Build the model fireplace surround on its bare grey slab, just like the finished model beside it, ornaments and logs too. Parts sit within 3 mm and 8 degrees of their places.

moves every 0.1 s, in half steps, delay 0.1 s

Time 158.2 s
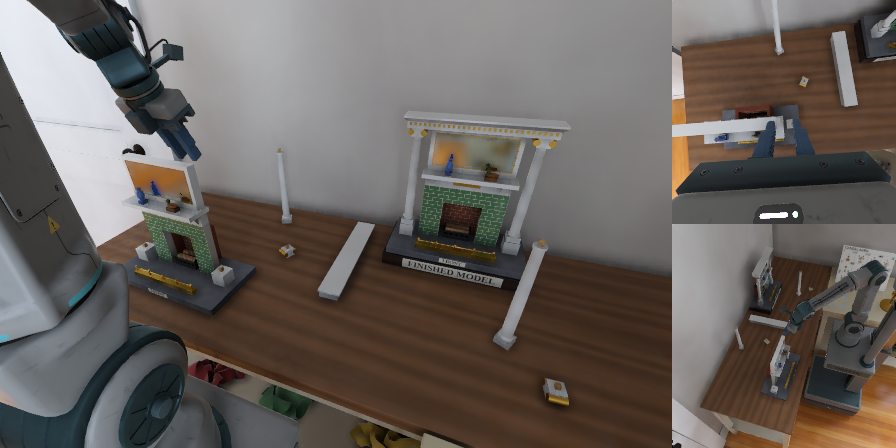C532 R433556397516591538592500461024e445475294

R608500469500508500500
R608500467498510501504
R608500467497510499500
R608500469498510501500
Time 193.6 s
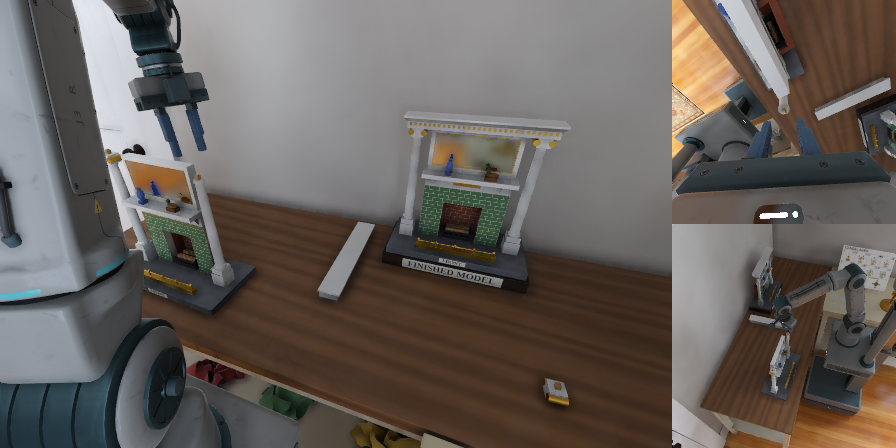C532 R435553392514598485572500569035e446479318

R606500453499518498500
R607502455497518499500
R606504453500520500503
R606508453500520500500
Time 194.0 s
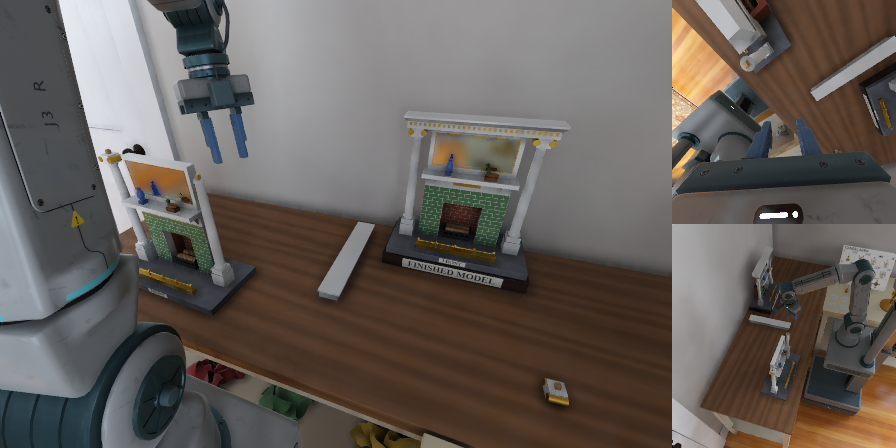C532 R457553383511598483581501559035e450477308

R606510453499520498500
R605512456499520498500
R605514456500520500500
R604520452500518500500
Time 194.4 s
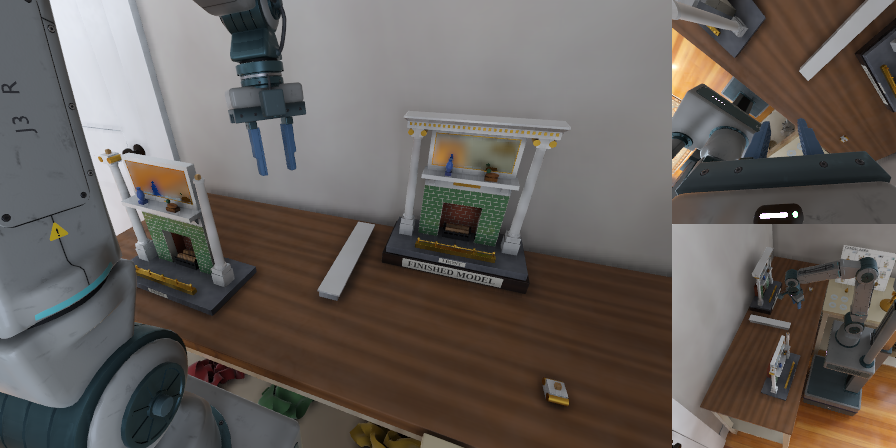C532 R479555374509598482589500546038e452476302

R604524454499518498504
R602528454499520498500
R603530456499520498504
R601534455500520500500
